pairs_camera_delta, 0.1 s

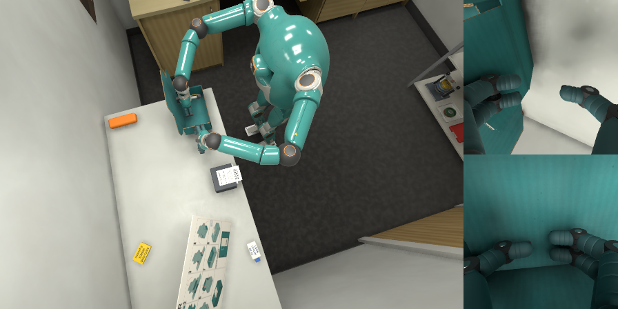R -249 -255 1278, -1 37 93, 25 90 -35, 17, tips 0 -18 125, 12 16 128, -12 17 129. L -170 -79 1110, -42 -11 90, 7 99 15, 43, tips 0 30 129, 12 -29 130, -12 -29 130. Base. Camera 1145, -1 -29 -96

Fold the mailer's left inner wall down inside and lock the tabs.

R: position x=+2 y=+4 z=+11 rotation rx=-0.1 ry=+0.3 rz=-0.1 grip=+4 thumb thumb_x=+0 thumb_y=-2 thumb_z=+4 index index_x=+0 index_y=+3 index_z=+2 middle middle_x=+0 middle_y=+1 middle_z=+1 | L: position x=-9 y=-26 z=+5 rotation rx=-0.3 ry=-2.3 rz=+1.2 grip=+1 thumb thumb_x=+0 thumb_y=+0 thumb_z=+0 index index_x=+0 index_y=+0 index_z=+0 middle middle_x=+0 middle_y=-1 middle_z=+0 | base forward=+0 left=+0 turn_left=+0.0
